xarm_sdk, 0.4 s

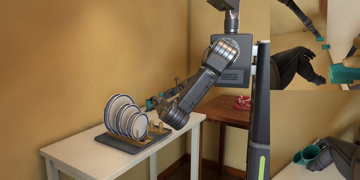R 525 -493 914, 74 51 -44, 44 -86 -25, 49, tips 13 8 105, 18 71 105, 3 70 105, -11 66 102, -23 67 92. L 491 -100 942, 81 -31 -50, 18 94 -30, 70, tips 13 2 104, 18 -81 105, 3 -81 106, -11 -81 102, -23 -80 90. Base. Camera 12 1254 1386, 38 -90 -23, -92 -38 -3
right.set_servo_cartesian([525.4, -492.6, 913.7, -149.8, -59.7, 0.3])
right.set_gripper_position(521)
right.move_thumb(12.6, 8.2, 104.7)
right.move_index(17.6, 70.6, 105.0)
right.move_middle(3.0, 69.9, 104.9)
right.move_ring(-10.9, 65.7, 102.0)
right.move_little(-23.1, 66.5, 91.6)
left.set_servo_cartesian([491.2, -99.6, 941.9, -148.9, 54.6, -164.6])
left.set_gripper_position(741)
left.move_thumb(12.5, 2.3, 104.2)
left.move_index(17.5, -80.6, 105.4)
left.move_middle(3.4, -80.7, 105.7)
left.move_ring(-11.1, -80.8, 102.3)
left.move_little(-23.2, -80.1, 89.7)
base.move(0.0, 0.0, 0.0)

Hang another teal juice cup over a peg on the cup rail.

right.set_servo_cartesian([445.7, -404.6, 933.7, -96.5, -49.4, -36.8])
right.set_gripper_position(365)
right.move_thumb(13.5, 22.1, 103.7)
right.move_index(17.4, 61.9, 104.3)
right.move_middle(3.1, 66.1, 104.3)
right.move_ring(-10.9, 65.0, 102.0)
right.move_little(-23.1, 66.4, 91.6)
left.set_servo_cartesian([417.5, -88.1, 979.8, -105.8, 41.4, -133.9])
left.move_thumb(12.6, 2.2, 104.2)
left.move_index(17.5, -81.1, 105.3)
left.move_middle(3.4, -80.8, 105.7)
left.move_ring(-11.0, -80.3, 102.3)
left.move_little(-23.5, -82.0, 89.6)
base.move(0.1, 0.0, 0.0)
